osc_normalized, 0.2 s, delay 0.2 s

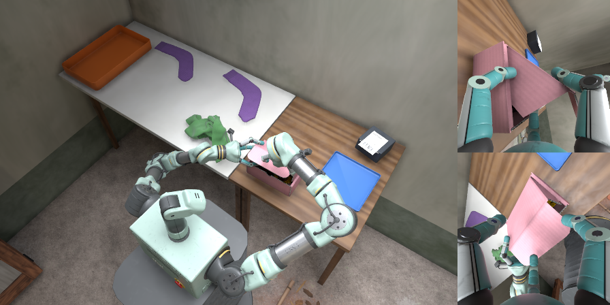R 494 -79 225, 41 15 -90, -89 -13 -43, 100, tips 0 -58 147, 51 29 146, -50 29 147. L 536 55 118, 74 -65 -16, 22 0 98, 66, tips 0 41 146, 35 -21 147, -36 -21 147. Base. Camera -208 -428 1345, 43 38 -81, 64 -77 -2

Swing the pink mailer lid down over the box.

[-0.017, 0.076, -0.083, -0.036, 0.049, -0.025, -0.41, 0.000, 0.000, 0.000, 0.000, 0.000, 0.000, 0.000, 0.000, 0.000, -0.002, 0.001, 0.033, 0.000, 0.000, 0.000, 0.05, 0.000, 0.000, 0.000, 0.000, 0.000, 0.000, 0.000, 0.000, 0.000, 0.000, 0.000, 0.000]
